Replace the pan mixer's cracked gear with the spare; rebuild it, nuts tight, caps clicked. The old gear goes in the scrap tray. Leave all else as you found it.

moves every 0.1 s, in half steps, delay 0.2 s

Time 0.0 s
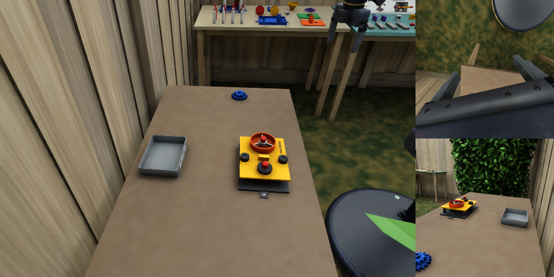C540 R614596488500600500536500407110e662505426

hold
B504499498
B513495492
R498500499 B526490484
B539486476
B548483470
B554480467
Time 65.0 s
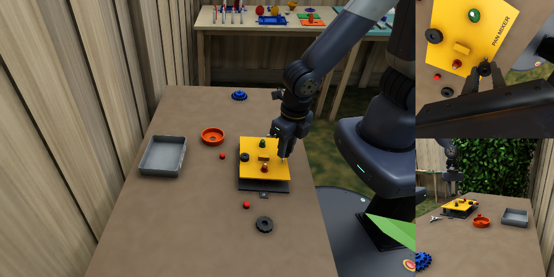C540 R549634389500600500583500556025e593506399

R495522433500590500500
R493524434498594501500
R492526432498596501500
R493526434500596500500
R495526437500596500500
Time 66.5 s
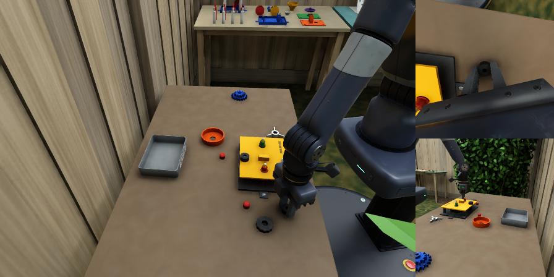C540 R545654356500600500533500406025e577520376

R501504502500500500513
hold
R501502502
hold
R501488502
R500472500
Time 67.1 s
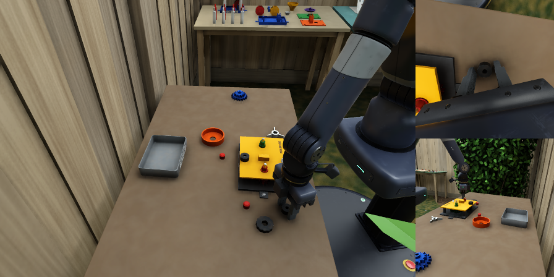C540 R545655356500600500533500406038e576521376

R500454500500502500500
R501440502500506500500
R492434515500522500500
R479438538500544500500
R465452559500566500500
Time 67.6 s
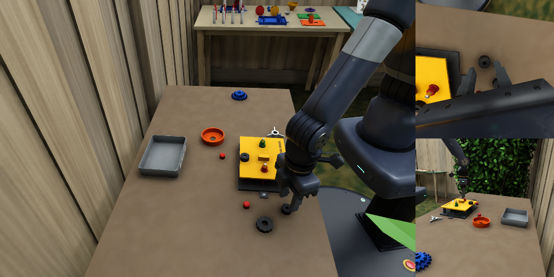C540 R545643357500600500526500403038e584514381

R455468575500580500500
R450478582500590500500
R450482582500594500500
R448482583502596499500
R451484584502592499500
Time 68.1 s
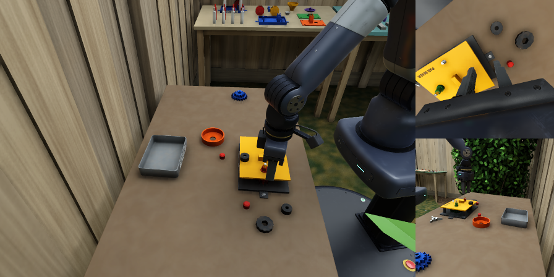C540 R533634376500600499453499412038e584511393

R454494576501584502500
R462514562501574502500
R475534542500554500500
R490546521500530500500
R498544505501512502500
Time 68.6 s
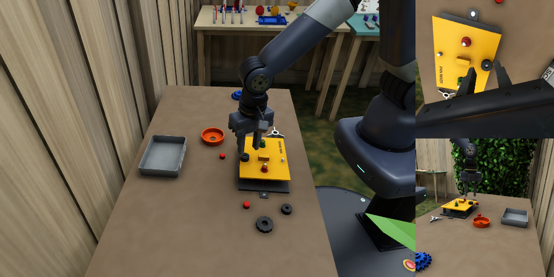C540 R522634393500600500407500462038e579513400

R501534502
R503520501
R503508501500500500500
hold
hold
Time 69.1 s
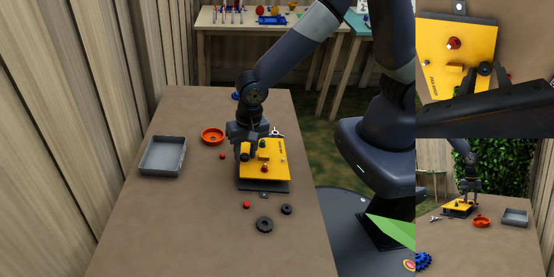C540 R521643394500600500404500471038e572517401

hold
R500498500500500500462
hold
hold
hold
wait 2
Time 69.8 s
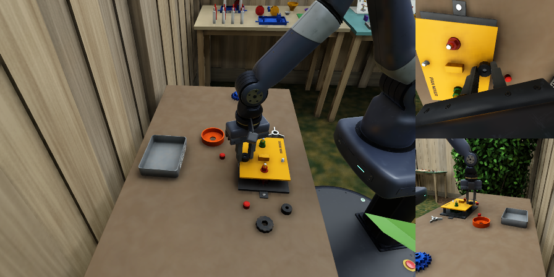C540 R521643394500600500404500471025e571518400

R501500502500476500500
R501500502500436500500
R501500502500406500500
R503500501500396500500
R503500501500396500500
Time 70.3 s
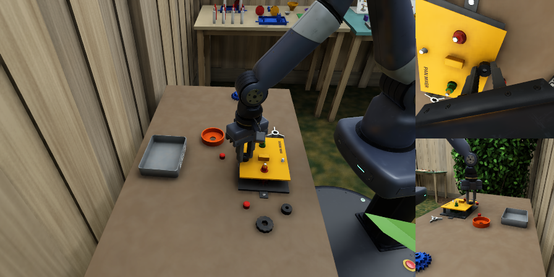C540 R521643394500600500418500443025e571518400

R503500501500396500500
R503498501500396500500
R503498501500396500500
R503498501500396500500
R503498501500396500500
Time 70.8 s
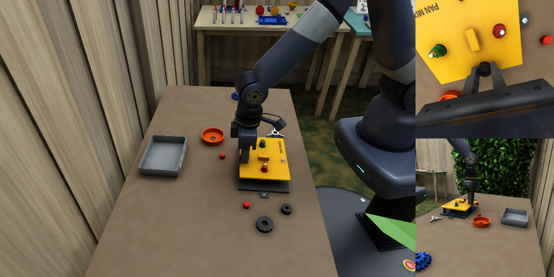C540 R521643394500600500510500401025e571518400

R503498501500396500500
R503498501500398500500
R501498502500396500500
R501498502500396500500
R501498502500396500500
